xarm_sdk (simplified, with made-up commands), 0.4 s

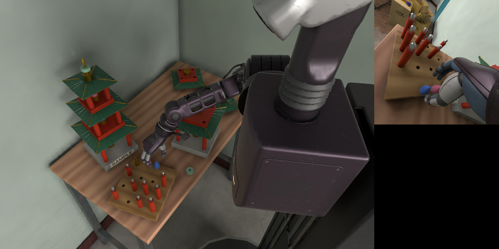R 371 -255 855, 0 0 -100, 74 67 0, 44, tips 12 11 104, 20 67 106, 6 67 105, -8 34 55, -18 33 50. Base. Camera 171 329 1703, 10 -67 -74, -99 -14 0
arm.set_servo_cartesian([371.2, -255.1, 855.0, -179.8, -0.1, 132.2])
arm.set_gripper_position(462)
arm.move_thumb(12.3, 10.9, 104.4)
arm.move_index(20.5, 67.4, 105.5)
arm.move_middle(5.5, 67.2, 104.8)
arm.move_ring(-8.5, 33.9, 55.4)
arm.move_little(-18.1, 33.1, 49.6)
base.move(0.0, 0.0, 0.0)

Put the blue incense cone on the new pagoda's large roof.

arm.set_servo_cartesian([369.6, -256.5, 826.5, -180.3, -0.1, 132.1])
arm.set_gripper_position(165)
arm.move_thumb(12.3, 25.2, 104.5)
arm.move_index(19.9, 55.0, 105.6)
arm.move_middle(5.5, 52.5, 105.0)
arm.move_ring(-8.5, 33.9, 54.8)
arm.move_little(-17.9, 33.2, 49.7)
base.move(0.0, -0.1, 0.0)
